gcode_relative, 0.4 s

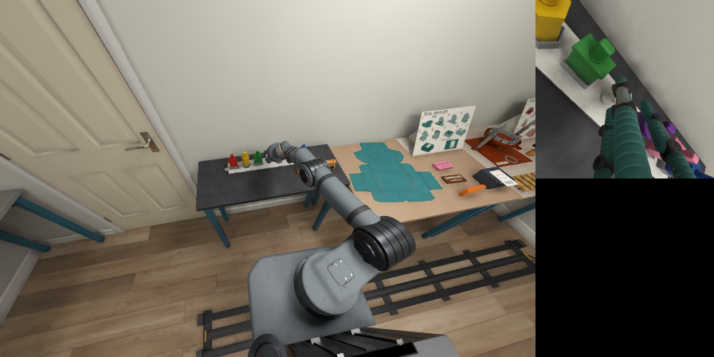R 805 14 97, 68 11 -73, 72 11 69, 44. Base. Head -9 52. Camera 14 156 885, 61 -10 -79, -16 -99 0

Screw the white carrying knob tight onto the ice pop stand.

G91 G1 X4.2 Y1.2 Z7.0 A-2.6 B14.4 C-1.0 S44.2
